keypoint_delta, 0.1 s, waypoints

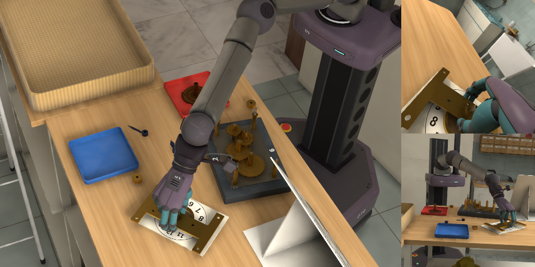R 1 1338 939, 0 100 0, -49 0 -87, 37, tips 15 19 124, 24 71 125, 7 72 125, -10 41 58, -21 40 53. Camera 1363, 3 74 67, 100 -4 0

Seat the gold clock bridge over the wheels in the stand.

R522459524496500485503500516t502529492i498486497m499485495r499502498l500501498
